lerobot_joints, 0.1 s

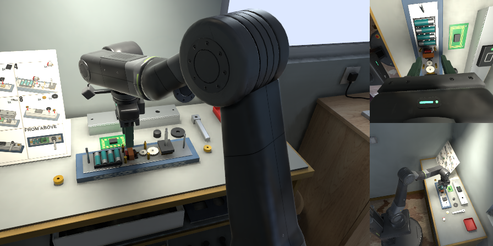R joints -26 34 70 0 75 -64, 573 178 96, 1 0 -100, 100 0 1, 50. Torso joints 333. Base. Camera -51 255 587, 76 -29 -58, -31 -95 7
{"j1.pos": -26.1, "j2.pos": 34.0, "j3.pos": 70.4, "j4.pos": -0.1, "j5.pos": 75.0, "j6.pos": -63.7, "grip.pos": 45, "t1.pos": 333.3, "forward.pos": 0.0, "left.pos": 0.0, "turn_left.pos": 0.0}

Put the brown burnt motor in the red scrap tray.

{"j1.pos": -26.1, "j2.pos": 33.4, "j3.pos": 73.0, "j4.pos": -0.1, "j5.pos": 73.2, "j6.pos": -63.7, "grip.pos": 45, "t1.pos": 333.3, "forward.pos": 0.0, "left.pos": 0.2, "turn_left.pos": 0.0}
